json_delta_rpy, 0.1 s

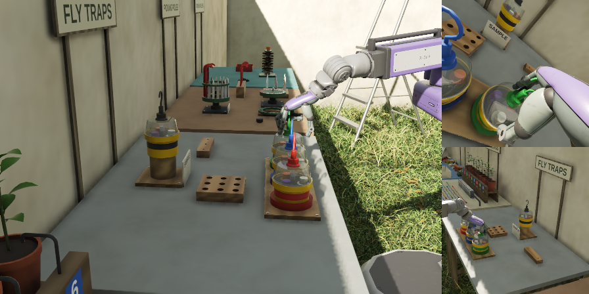R 610 233 131, 3 -1 -100, 98 -19 3, 72, tips 15 4 122, 24 91 123, 6 91 123, -8 31 78, -18 32 70. Base. Camera 766 1631 521, 5 -95 -30, -100 -5 0

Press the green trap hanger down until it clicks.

{"arm": {"position": {"x": 0.9, "y": 0.3, "z": 5.0}}}
